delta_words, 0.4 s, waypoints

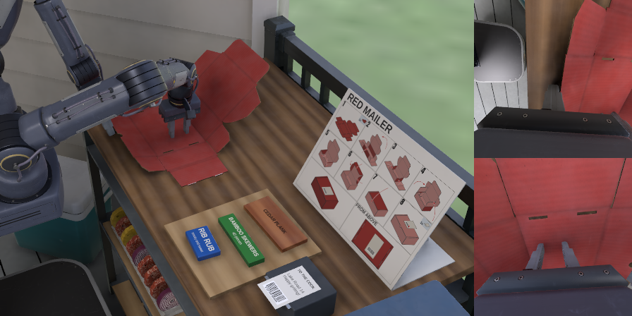R -165 1167 1597, -8 99 15, -88 0 -47, 36. L -368 1167 1597, 21 97 9, 85 -23 47, 0. Base. Camera 2043, 0 62 78, 100 -1 0

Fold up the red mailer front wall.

R left 1 down 17 near 1 tipaway 0 open 1 L right 6 up 8 away 4 tipaway 3 tipright 7 open 1 B500500500
